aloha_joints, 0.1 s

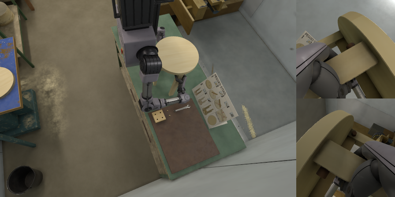R joints -11 15 97 121 -81 -1, 307 -87 1245, -48 84 26, 87 48 7, 0, tips 15 37 120, 21 57 123, 5 45 120, -11 50 120, -31 60 109. L joints -11 22 94 128 -82 -3, 307 129 1246, -47 -84 27, -88 47 -7, 0, tips 14 -37 119, 21 -56 122, 5 -46 120, -11 -53 122, -31 -60 108. Torso joints 792. Base. Camera -147 -738 2409, 14 38 -92, 97 -24 5
[-0.185, 0.384, 1.646, 2.232, -1.424, -0.049, 0.00, 0.014, -0.037, 0.119, 0.021, -0.056, 0.122, 0.005, -0.046, 0.120, -0.011, -0.053, 0.122, -0.031, -0.060, 0.108, -0.188, 0.268, 1.694, 2.108, -1.414, -0.010, 0.00, 0.015, 0.037, 0.120, 0.021, 0.057, 0.123, 0.005, 0.045, 0.120, -0.011, 0.050, 0.120, -0.031, 0.060, 0.109, 0.792, 0.000, 0.000, 0.000]

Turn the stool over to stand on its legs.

[-0.181, 0.389, 1.654, 2.226, -1.422, -0.048, 0.00, 0.018, -0.054, 0.113, 0.020, -0.043, 0.117, 0.005, -0.045, 0.120, -0.012, -0.053, 0.122, -0.031, -0.058, 0.108, -0.185, 0.271, 1.702, 2.101, -1.414, -0.007, 0.00, 0.018, 0.057, 0.112, 0.020, 0.042, 0.117, 0.005, 0.044, 0.120, -0.011, 0.049, 0.120, -0.030, 0.057, 0.108, 0.794, 0.000, 0.000, 0.000]
